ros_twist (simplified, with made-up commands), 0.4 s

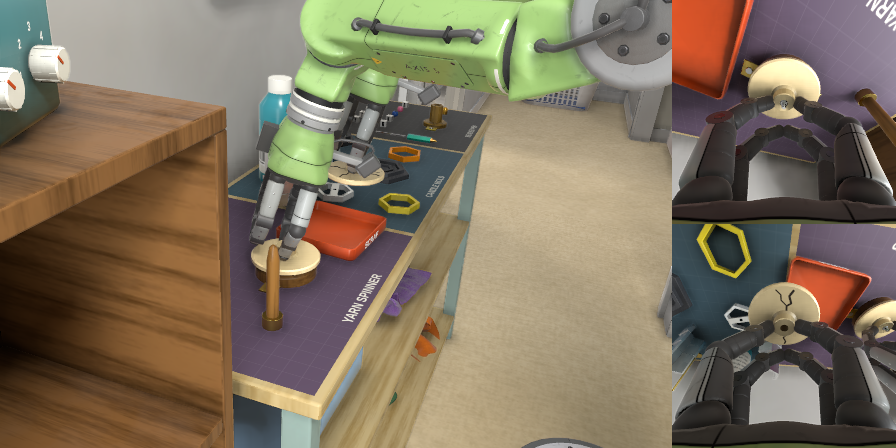R 518 -6 98, 24 9 -97, -36 93 0, 19, tips 18 -17 146, 18 18 146, -18 6 142, -18 -6 142. L 499 178 46, 22 17 -96, -61 79 0, 18, tips 18 17 146, 18 -17 146, -18 -6 142, -18 6 142. Camera 83 694 386, 48 -76 -43, -83 -55 5

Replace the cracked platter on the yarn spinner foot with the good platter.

right_twist: {linear: {x: 0.000, y: 0.000, z: 0.000}, angular: {x: 0.00, y: 0.00, z: 0.00}}
right_gripper: {position: 0.004}
right_thumb: {thumb_x: 0.000, thumb_y: 0.000, thumb_z: 0.000}
right_index: {index_x: 0.000, index_y: 0.000, index_z: 0.000}
right_middle: {middle_x: 0.000, middle_y: 0.000, middle_z: 0.000}
right_ring: {ring_x: 0.000, ring_y: 0.000, ring_z: 0.000}
left_twist: {linear: {x: -0.002, y: 0.001, z: -0.005}, angular: {x: 0.00, y: 0.00, z: 0.00}}
left_gripper: {position: 0.028}
left_thumb: {thumb_x: 0.000, thumb_y: 0.050, thumb_z: 0.016}
left_index: {index_x: -0.003, index_y: -0.064, index_z: 0.022}
left_middle: {middle_x: 0.000, middle_y: -0.035, middle_z: 0.012}
left_ring: {ring_x: 0.000, ring_y: 0.035, ring_z: 0.012}
